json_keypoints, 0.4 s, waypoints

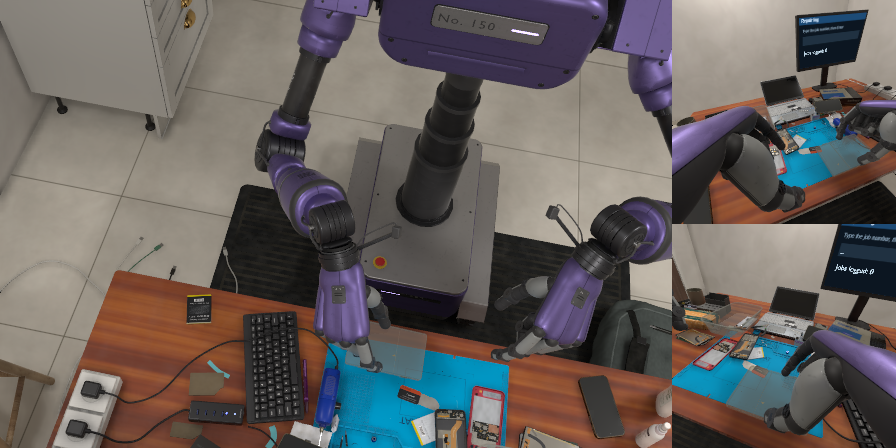R 796 -106 86, 1 47 -88, 100 -3 0, 56, tips 27 25 218, 27 135 220, 11 79 110, -18 75 98, -39 73 89. L 745 155 195, 1 -49 -87, -100 0 -1, 64, tips 27 -20 218, 26 -144 220, 11 -76 130, -17 -71 116, -37 -69 105. Camera 1466 -194 1694, -52 -4 -85, -18 98 7
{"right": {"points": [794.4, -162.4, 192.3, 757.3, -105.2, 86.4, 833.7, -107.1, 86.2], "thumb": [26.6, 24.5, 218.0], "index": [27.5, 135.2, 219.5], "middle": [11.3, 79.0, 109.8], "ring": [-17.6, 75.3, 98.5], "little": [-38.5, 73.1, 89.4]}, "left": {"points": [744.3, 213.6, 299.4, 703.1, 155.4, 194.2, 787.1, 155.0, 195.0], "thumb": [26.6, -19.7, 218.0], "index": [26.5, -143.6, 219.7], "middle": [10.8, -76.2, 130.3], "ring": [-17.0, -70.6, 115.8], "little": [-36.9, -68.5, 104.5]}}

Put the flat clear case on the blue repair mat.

{"right": {"points": [792.6, -143.3, 165.8, 763.4, -84.4, 60.9, 824.0, -84.6, 61.4], "thumb": [28.8, 61.7, 211.8], "index": [30.4, 99.6, 212.4], "middle": [11.2, 79.1, 109.7], "ring": [-17.8, 75.6, 97.8], "little": [-37.6, 72.4, 89.4]}, "left": {"points": [744.4, 213.5, 300.3, 703.6, 155.3, 195.0, 786.8, 154.9, 195.9], "thumb": [26.6, -19.7, 217.9], "index": [26.7, -143.6, 219.7], "middle": [10.3, -76.3, 130.1], "ring": [-17.2, -69.9, 115.6], "little": [-37.3, -68.4, 104.7]}}
